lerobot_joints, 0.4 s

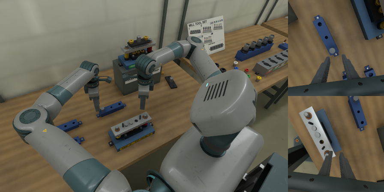R joints 95 35 -81 129 -80 96 -131, 452 -124 166, 0 1 -100, 71 -70 0, 23. L joints 93 16 -93 83 93 -88 -53, 658 32 92, -1 1 -100, -87 49 1, 41. Torso joints 694. Base. Camera 29 303 862, 48 -49 -72, -68 -73 5
{"right_j1.pos": 94.7, "right_j2.pos": 35.1, "right_j3.pos": -81.5, "right_j4.pos": 128.5, "right_j5.pos": -80.4, "right_j6.pos": 96.1, "right_j7.pos": -131.3, "right_grip.pos": 18, "left_j1.pos": 92.6, "left_j2.pos": 16.1, "left_j3.pos": -93.4, "left_j4.pos": 82.9, "left_j5.pos": 92.7, "left_j6.pos": -88.0, "left_j7.pos": -52.8, "left_grip.pos": 32, "t1.pos": 693.9, "forward.pos": 0.0, "left.pos": 0.0, "turn_left.pos": 0.0}

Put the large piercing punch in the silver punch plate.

{"right_j1.pos": 94.1, "right_j2.pos": 49.9, "right_j3.pos": -81.2, "right_j4.pos": 127.7, "right_j5.pos": -80.8, "right_j6.pos": 97.8, "right_j7.pos": -127.0, "right_grip.pos": 33, "left_j1.pos": 91.8, "left_j2.pos": 13.2, "left_j3.pos": -94.4, "left_j4.pos": 81.5, "left_j5.pos": 92.1, "left_j6.pos": -86.4, "left_j7.pos": -51.3, "left_grip.pos": 32, "t1.pos": 695.1, "forward.pos": 0.0, "left.pos": 0.0, "turn_left.pos": 0.0}
